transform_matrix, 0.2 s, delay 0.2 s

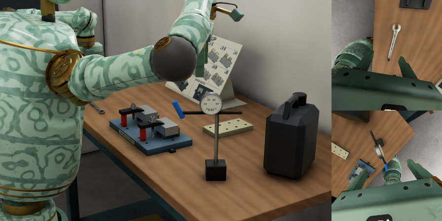R 396 -334 333, -1 0 -100, -61 -79 0, 110. L 355 362 122, 0 1 -100, 100 -7 0, 70. Base. Camera -329 -1454 716, 45 82 -35, 87 -49 -1
right matrix: 0.795 -0.607 -0.007 0.396 -0.607 -0.795 0.005 -0.334 -0.008 0.000 -1.000 0.333; gripper: 0.110
left matrix: 0.073 0.997 -0.001 0.355 0.997 -0.073 0.010 0.362 0.009 -0.002 -1.000 0.122; gripper: 0.070
base: 0.000 0.000 0.000

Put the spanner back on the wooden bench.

done
